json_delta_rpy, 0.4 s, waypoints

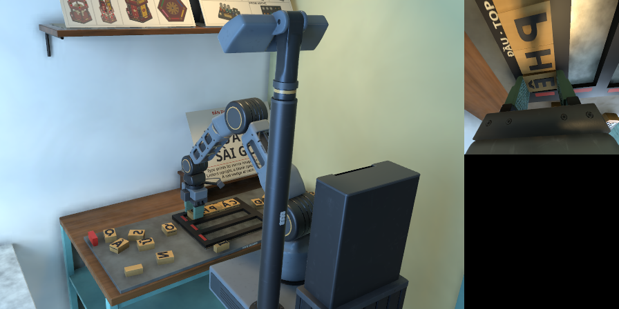R 521 71 48, 2 0 -100, -100 -7 -2, 49. Base. Camera -711 695 790, 79 -50 -35, -52 -85 4

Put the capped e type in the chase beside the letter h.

{"arm": {"position": {"x": 1.0, "y": -1.6, "z": -3.8}, "rotation": {"roll": 0.1, "pitch": 0.9, "yaw": 0.0}, "grip": 0.64}, "base": {"forward": 0.2, "left": 0.0, "turn_left": 0.0}}
